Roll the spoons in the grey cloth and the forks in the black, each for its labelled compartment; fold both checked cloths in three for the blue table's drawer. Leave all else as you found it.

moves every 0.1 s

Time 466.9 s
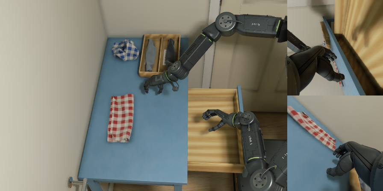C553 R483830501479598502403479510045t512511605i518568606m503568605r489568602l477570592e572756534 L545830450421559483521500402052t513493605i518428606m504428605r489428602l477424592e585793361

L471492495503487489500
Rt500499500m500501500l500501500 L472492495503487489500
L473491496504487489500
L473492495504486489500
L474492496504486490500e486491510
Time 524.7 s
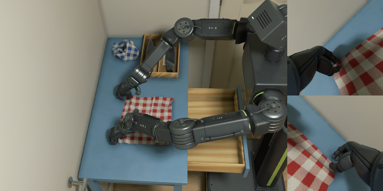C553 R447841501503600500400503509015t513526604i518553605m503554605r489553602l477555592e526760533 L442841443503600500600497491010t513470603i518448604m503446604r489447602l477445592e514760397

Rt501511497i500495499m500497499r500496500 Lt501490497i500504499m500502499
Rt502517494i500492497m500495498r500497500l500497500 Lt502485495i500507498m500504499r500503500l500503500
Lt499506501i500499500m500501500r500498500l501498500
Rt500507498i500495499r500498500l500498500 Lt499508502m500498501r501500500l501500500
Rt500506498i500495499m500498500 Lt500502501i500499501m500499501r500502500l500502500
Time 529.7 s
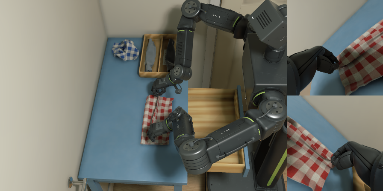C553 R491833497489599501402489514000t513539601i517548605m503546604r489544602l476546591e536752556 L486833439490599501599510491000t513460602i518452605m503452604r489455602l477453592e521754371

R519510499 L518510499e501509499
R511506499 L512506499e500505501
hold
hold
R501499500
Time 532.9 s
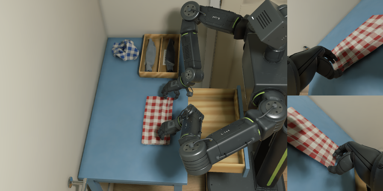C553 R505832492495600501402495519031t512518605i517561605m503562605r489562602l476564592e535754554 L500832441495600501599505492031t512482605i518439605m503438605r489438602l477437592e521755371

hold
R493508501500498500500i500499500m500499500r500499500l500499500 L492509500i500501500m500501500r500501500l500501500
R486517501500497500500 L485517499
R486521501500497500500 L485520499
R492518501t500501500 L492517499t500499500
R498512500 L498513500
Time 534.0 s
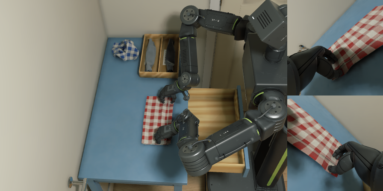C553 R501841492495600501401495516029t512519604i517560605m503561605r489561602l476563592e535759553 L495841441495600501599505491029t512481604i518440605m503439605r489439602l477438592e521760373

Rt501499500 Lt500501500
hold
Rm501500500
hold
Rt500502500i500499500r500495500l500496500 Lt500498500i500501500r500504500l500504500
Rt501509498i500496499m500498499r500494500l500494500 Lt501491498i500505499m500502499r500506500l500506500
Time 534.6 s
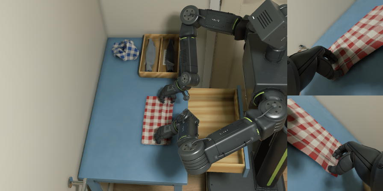C553 R501841492495600501401495516029t512518604i517560605m504561605r489559603l476561592e535759553 L495841440495600501600505492029t512482604i518440605m503439605r489441602l477439592e521759373

Rt501515497i500492499m500496499 Lt501484496i500508498m500504499l500505500
Rt502517496i500492498m500495499 Lt502483496i499509498m500505499
R501501500i500493499r500498500l501498500 Lr500502500l500502500
Rt500505499m500496500r500497500l501497500 Li500504500m500504500r500503500l500503500
Rt499498501i500499500r500497500l500497500 Lt500501501i500501500r500503500l500503500
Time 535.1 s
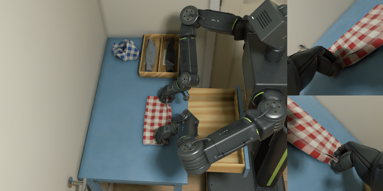C553 R501841492495600501401495516007t514534601i517552604m504555604r489554602l477555592e535759553 L495841440494600501599506492006t514465601i517449604m503445604r489446602l477445592e521759373

Rt499496502r500497500l500497500 Lt499504502i500500501r500503500l500503500
Rt499496502i500501501 Lt499505502
Rt499494502i500502501m500501501r500501500l500501500 Lt499507502i500498501m500499501r500499500l500499500
Rt500496501i500503501r500501500l500501500 Lt499505502m500498501r500499500l500499500
Rt500504499i500499500m500499500r500499500l500499500 Lt500499500i501500500m500500501r500501500l500501500
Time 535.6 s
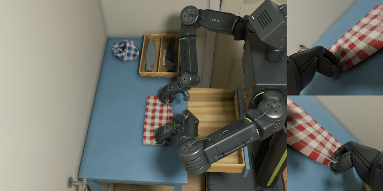C553 R501841492494600501401494516013t513529603i517553605m504555604r489553603l477554592e535759553 L495841440494600501599506492013t513471603i517448605m503445604r489447602l477446592e521759373

Rt501510497i500496499m500498500 Lt501493498i500503499m500501500
Rt501509498 Lt501492498m500502500r500502500
Rt501510497i500495499m500497500r500498500l500499500 Lt501489496i500505498m500503499l500501500
Rt501509496i500494498l500499500 Lt501491497i500505499r500501500
Rt501510496m500496499l500498500 Lt501492497i500506499m500503500r500501500l500501500
Ri500493498r500498499 Lt501492497
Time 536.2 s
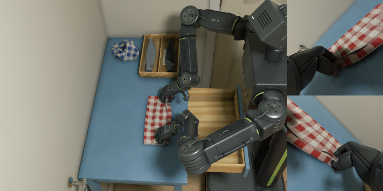C553 R501841492494600501401494516004t514535602i518551604m504553604r489550603l477551592e535759553 L495841440494600501599506492003t514465602i518450604m503447604r489450602l476448592e521759373

Lt501491497m500503500r500502500l500502500
Li500506498
Lt501490496i500507498m500503499r500502500
Rt501510496 Lm500504499r500502500l500502500
Rr500499500
Rm500496499
Rl500499500 Lt501489496i499508498r500502499
hold
Ri499493498 Li499508497
Rr500499500 Lt501488495m501503499r501502500l501501500
Li500508497
Rr500498500
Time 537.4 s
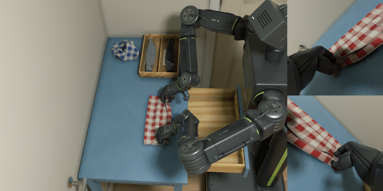C553 R501841492494600501401494516004t513535602i517551605m504552604r489549602l477549592e535759553 L495841440494600501599506492002t514465603i518451605m504450604r490453603l477453592e521759373

R501500500 L501500499m500503499
R500496500 L500496499
R500490501t501511496 L500490499
R499481501500501501500 L499481500500500501500
R498474502501502502500i500492497 L499474500500500502500
R496469501501502502500m500497499l500499500 L498469500i499509497
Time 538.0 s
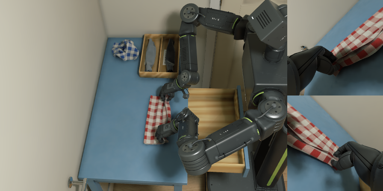C553 R500836493494600501402494517002t513537602i517551605m504551604r489548603l477549592e535756554 L495836440494600501599506491001t514464603i518451605m504451604r490453603l477453592e521756372

R495467501501502502500 L497466499500500502500
R494464501500502502500e501472501 L495463500500500502500r500502499e502477494
R493461501500502502500m500496499e500463498 L493461500500500502500e503475494
R493461501500502502500e501462497 L493461501500500502500e502474497
R493463501 L494463500500500502500
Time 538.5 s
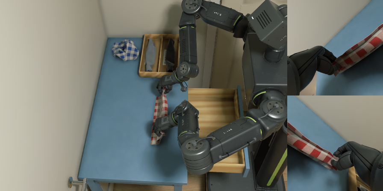C553 R497821493491600501402491519002t513537602i517550605m504551605r489548602l477548592e536744554 L492821440491600501599509492001t514465603i518451605m503451604r490453602l477453592e522747369

R494470501501501501500r500499500 L495470500
R496478501501501501500e502481498 L496478500
R498487501e501487497
hold
R500498500 L501498500
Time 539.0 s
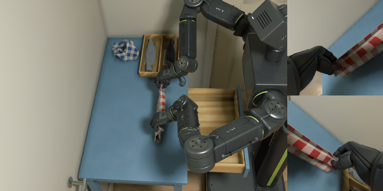C553 R495812493490599502403489521002t513536602i518550605m504551605r489547603l477548592e537736554 L490812440490599501599510492001t514465603i518451605m503451604r490453602l477453592e524742367

hold
Rt501511496
hold
hold
Ri500491497r501498499l500499500
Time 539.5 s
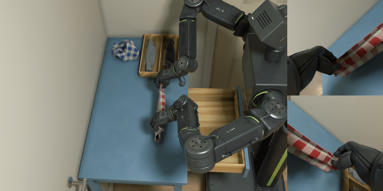C553 R495812493490599502403489521002t513537602i518551605m504551605r489547603l477548592e537736554 L490812440490599501599510492001t514465603i518451605m503451604r490453602l477453592e524742367

hold
Rt501511495
Rm500496498
hold
hold
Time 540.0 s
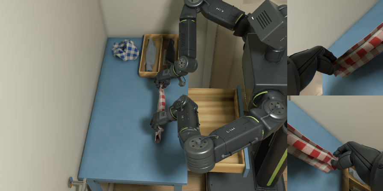C553 R495812493490599502403489521001t514537602i518551605m504551605r490547602l476547592e537736554 L490812440490599501599510492001t514465603i518451605m503451604r490453602l477453592e524742367

Rr500499500
hold
hold
hold
hold
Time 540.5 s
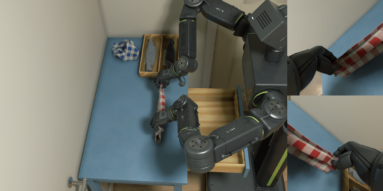C553 R495812493490599502403489521001t514537602i518551605m504551605r490547602l476547592e537736554 L490812440490599501599510492001t514465603i518451605m503451604r490453602l477453592e524742367

hold
hold
hold
hold
hold
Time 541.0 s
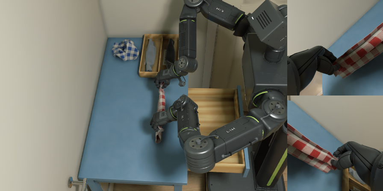C553 R495812493490599502403489521001t514537602i518551605m504551605r490547602l476547592e537736554 L490812440490599501599510492001t514465603i518451605m503451604r490453602l477453592e524742367

hold
hold
hold
hold
hold
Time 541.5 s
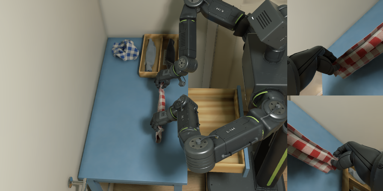C553 R495812493490599502403489521001t514537602i518551605m504551605r490547602l476547592e537736554 L490812440490599501599510492001t514465603i518451605m503451604r490453602l477453592e524742367

hold
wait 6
B495500500
B483499500
B467498500
B454497500
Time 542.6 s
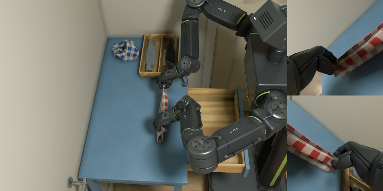C553 R500813493490599502403490521001t514537602i518551605m504551605r490547602l476547592e543736553 L495813440490600501599510492001t514465603i518451605m503451604r490453602l477453592e530742367

B444497500
B439497500
B439497500
B444497500
B453498500
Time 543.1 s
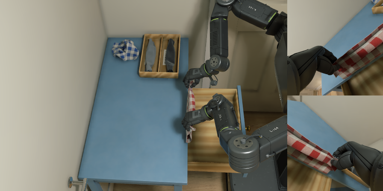C553 R532812492489599503403489521001t514537602i518551605m504551605r490547602l476547592e573736552 L527812439490599501599511492001t514465603i518451605m503451604r490453602l477453592e560742366

B466498500
B481499500
hold
hold
hold
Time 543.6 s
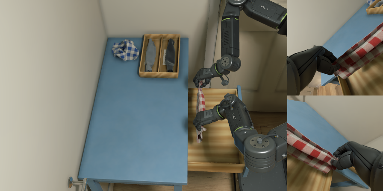C553 R540812492490599502403489521001t514537602i518551605m504551605r490547602l476547592e582736552 L536812439490599501599510492001t514465603i518451605m503451604r490453602l477453592e569742366

hold
hold
hold
hold
hold
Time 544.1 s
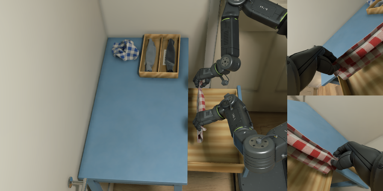C553 R541812492490599502403489521001t514537602i518551605m504551605r490547602l476547592e582736552 L536812439490599501599510492001t514465603i518451605m503451604r490453602l477453592e569742366

hold
hold
hold
hold
R500500500 L500500500
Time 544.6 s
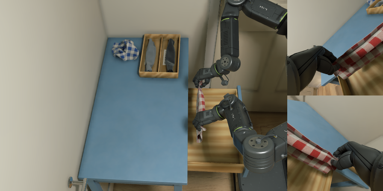C553 R541812492490599502403489521001t514537602i518551605m504551605r490547602l476547592e582736552 L536812439490599501599510492001t514465603i518451605m503451604r490453602l477453592e569742366

R499503500500501501500 L499503500500500501500
R497508500 L497508500500500502500
R494515501501502503500 L494515501500500503500
R490521501501502504500 L491521501500500504500
R489525501501502505500 L490525501500500505500
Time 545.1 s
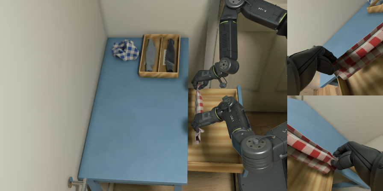C553 R538817492487599503403487522001t514537602i518551605m504551605r490547602l476547592e580739550 L534817439487599501599513491001t514465603i518451605m503451604r490453602l477453592e568745367

R489527501501502505500 L490527501501500505500
R490530501501501505500 L491530501501500505500
R491532501501500505500 L491532501501500505500e495520510
R492534501501500505500 L492534500500500506500
R493534501501500505500 L492534500500500506500
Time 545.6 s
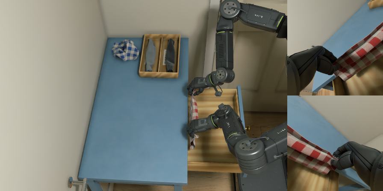C553 R533829492481598505405480523001t514537602i518551605m503551605r490547603l476547592e577749547 L529830439480598502598520492001t514464603i518451605m503451604r490453602l477453592e566754370

R495530501501500504500 L494529501
R496523500501500503500 L496523500501500503500
R498513500500500502500 L498513500
L500506500
hold
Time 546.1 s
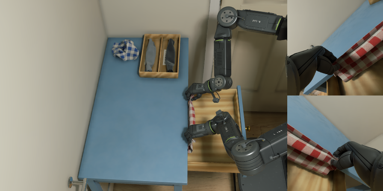C553 R531839492477597506406476523001t514537602i518551605m503551605r490547603l476547592e576756544 L526839439476597502597524492001t514464603i518451605m503451604r490453602l477453592e566761372

hold
hold
R502505500500500501500 L502505500500500501500
R503511500501500502500 L503510500500500502500
R504518500501500503500e497511491 L504517500500500503500e500513505
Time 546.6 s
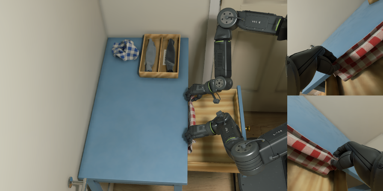C553 R532841493476597506406475523001t514537602i518551605m503551605r490547603l476547592e576758544 L527841439475597502596525492001t514464603i518451605m503451604r490453602l477453592e566763373

R504520499501500503500e493506483 L504520499500500503500e500514507
R505520499e491501479 L505521499e500514507
R505518499e491499479 L505519499
R506517500m500496499e494501485 L506517499
R506521501e496506488 L507521499
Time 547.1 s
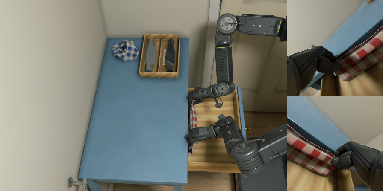C553 R534848492473596507407472523001t514537602i518551605m503551605r490546602l476547592e573758537 L529846439470595502595530492002t514464602i518451605m503447604r490454602l477453592e566767375

R505519500499500498500e497506490 L507525499500500497500
R507515499499500498500e497503491 L507525499500500496500e505518499
R510513499499500497500 L509514499500500497500e507516495
R511513499499500496500r500499500 L511514498500500495500t501488495l500501500e507515495
R513512499499500495500 L513513498500500495500m500503499
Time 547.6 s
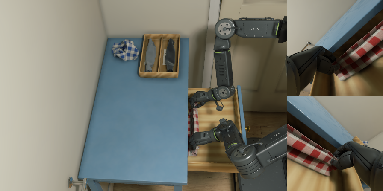C553 R537855492476597506406476524001t514537602i518551605m503550605r490546602l476547592e572761533 L532855439476597502597525492001t514464603i518451605m503450604r490455602l477453592e568774374

R515512499499500494500t500506498i499493498m500497499 L515513498500500494500
R517513499499500493500t500502499i499496499m500498499 L516512499499500493500
R517513499498500493500 L517512499499500492500
R518512499498500492500t500503499i500496499l500499500 L518512499499500491500
R519512499497500491500 L520512499499500491500
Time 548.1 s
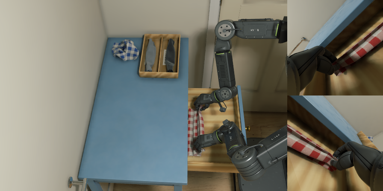C553 R544861491486599504404486524002t513535603i518550605m503550605r490545602l476547592e572764534 L539861438486599501599514492001t514464603i518451605m503451604r490455602l477454592e569777374

R519510499498500491500i500496499 L519510499499500491500e500500501
R516508499498500492500 L516508499499500492500e499499501
R511505499 L510505499e499498501
hold
L502500500
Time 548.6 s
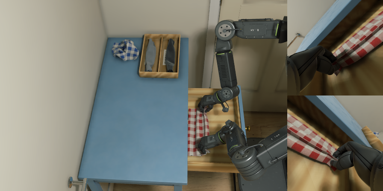C553 R549864491495600501403495524003t513535603i518550605m503550605r490545602l476546592e573765534 L544864438495600500599505492001t514464603i518451605m503451604r490455602l477454592e569777374

hold
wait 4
R504500500 L504500500
R508501500500499499500 L508501499500500499500
R511502500 L510502499
R511503499499498498500 L510503499500500498500
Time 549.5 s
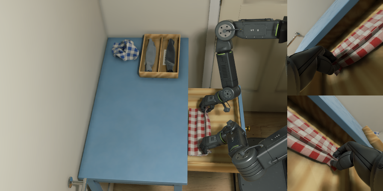C553 R551864491496600501403495523003t513535603i518550605m503550605r490545602l476546592e573765535 L547864438495600500600505492001t514464603i518451605m503451604r490455602l477454592e570777374

R509506499499498499500 L508506499500500499500
R505509500500498500500e503510503 L505509500500500500500
R502511500e504514502 L502511500500500501500
R501510500500499502500e505515503 L501510500500500502500
R501507500
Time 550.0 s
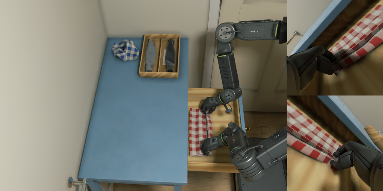C553 R553868491495600501402495521003t513535603i518550605m503550605r490545602l476546592e574769535 L548868437495600500600505491001t514464603i518451605m503451604r490454602l477454592e571780374

L501503500
Lr500501500
hold
Rt500505498
Rt500507498i499495499
R501500500t501510497i499494498m500498500e498498496
R501501500501500501500t501512495i499493497m500497499e495496490 L501500500500500501500
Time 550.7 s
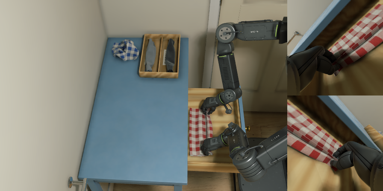C553 R553868491495600501402495521002t513535604i517549605m503549605r490545602l476546592e575770536 L548868437494600500599506491001t514464603i518451605m503451604r490455602l477454592e571781375

R502501500501500502500t501510496l500501500e493493486 L501500500500500502500t500489496l500499500
R502501500501500503500t500503499i500496499m500499500r500502500l500503500e493494484 L502501500501500503500t500496499i500505499m500501500r500498500l500497500
R502501500t500494501i501501500m500502501r500506500l500506500 Lt499506501i500499500m500498501r500494500l500495500
R502501500t499491501i501502500m500503500r500507500l500506500 L503501500500500502500t499509501i500497500m500497501r500493500l500495500
R503501500t499489501i500505500m501505501r500508500l500507500 L503501500t499511501i500494500m500495501r500492500l500494500
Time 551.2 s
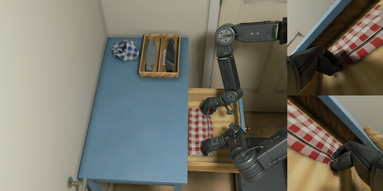C553 R553869491492600502403492521009t513530604i518550605m503551605r490551602l476552592e573768531 L548869437491600501599509491008t513470604i518449605m503449605r490449602l477449592e571782374

R503500500t499490500i500505500m501505500 L504500500t499509501r500495500l500494500
R504500499t500490500i500505500m501506500r500505500l501505500 L505500499t499508501i500495500m500494500r500495500l500494500
R505500499t500492500m500505500 L505500499t500507501m500495500
R505500499t500491500i500504500m500506500r500504500l500504500 L505501499t500508500i500496500m500494500r500496500l500496500
R505500499m500502501l500503500 L505501500t500508500m500497500
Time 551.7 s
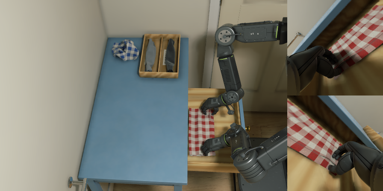C553 R555869490492600502403492521027t512519604i518557605m504559605r490558602l477559592e573769531 L550869437491600500599509492023t513477604i518443605m503442605r490442602l477441592e572782374

R505500499t500492500i500504500m500502500r500504500l500504500 L505501500t500510500i500496500m500497500r500496500l500496500
R504500499t501494501 L505500500t500510501
R504500499t501493501i500504500m500503500r500504500l500504500 L504500500t500511501i500496500m500497500r500496500l500496500
R503500499501500500500 L504501500l500497500
hold
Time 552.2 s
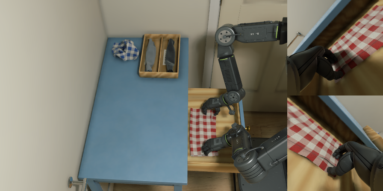C553 R556868490492600502403492521036t513513604i518562605m504562605r490563602l477564592e573769530 L551869437491600500599509492035t512486604i518438605m503438605r490437602l477436592e572783374

Rt500497500
R501501500t500499500r500498500l500499500 Lt501505501
Rt500508500i500497500m500498500r500494500l500495500
Rt501515498i500494499m500496499 Lt501498500i500502500m500501500r500505500l500504500
Rt501520497i500491499m500495499 Lt501491499i500505500m500502500r500506500l500505500
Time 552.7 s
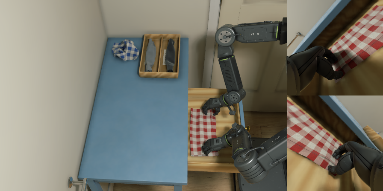C553 R557869490492600503403492521025t513522604i518559605m504560605r490558602l477560592e573769530 L552868437491600500599509492034t512485604i518438605m503438605r490439602l477438592e572783374

Rt501514497m500495499r500497500l500496500 Lt501500500i499500500m500499500r500499500l500499500
Rt500504499i500497500r500496500l500496500 Lt501500500i500499500m500499500
Rt500497501m500497500r500495500l500495500 Lt500502501r500496500
Rt499495502l500496500 Lt500502501
Rt500495502i500501501r500497500 Lt500502501
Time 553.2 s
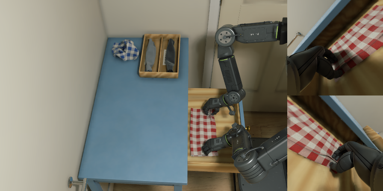C553 R556869490492600503403492521015t513528603i518554604m504555604r490552602l477554592e573769530 L552869437491600500599509492032t512482604i518438605m503438605r490437602l477436592e572783374

Rl500498500
Rt500497501m500499501r500498500l500498500 Lt501503500
hold
R501497501l500498500 L501498500t501504500
R501493502499500500500i500499500r500499500 L501494500500500499500e497494500
R501487502m500499500r500499500 L501487500e496489498
R501480502499500499500t500499500i500501500m500501500r500501500l500501500 L500479500t500500501e495485496
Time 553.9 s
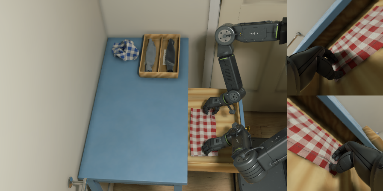C553 R556867490492600502403492521017t513524604i518555605m504554605r490550602l476551592e572768531 L551867437492600501599508491035t513486604i518438605m503438605r490437602l477436592e571781374

R499471501t500493500i500506500m500507500r500512500l499512500 L499470500500500499500t499499500e496481491
R496461501t500492500i500508500m500509500l500513500 L496461501t499498500e495476490
R492452501 L493452501e495470489
R489445501r500505500l501505500 L490445502t500499500e495466489
R489448501 L490448501e496467490
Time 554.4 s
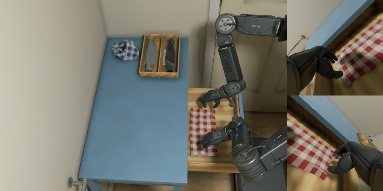C553 R554851491493600502402493521033t513517604i518562605m504562605r490562602l476564592e572753535 L549851437493600501599507492034t512484605i518438605m503438605r490437602l477436592e570771369

R491456501 L491456501e497471492
R494471500 L494471501
R497485500
hold
hold
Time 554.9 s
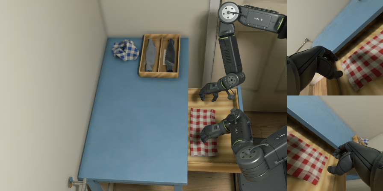C553 R551839491493600502402493521034t513516604i518562605m504563605r490563602l477565592e573743538 L547839438493600501599507492033t512484605i518438605m503438605r490437602l477436592e569763367

L501499500
hold
R501497500 L500497499
R501490500 L497490498500499501500
R500480500500500499500 L493479495500498501500
R500469501500500498500 L488467491500496502500
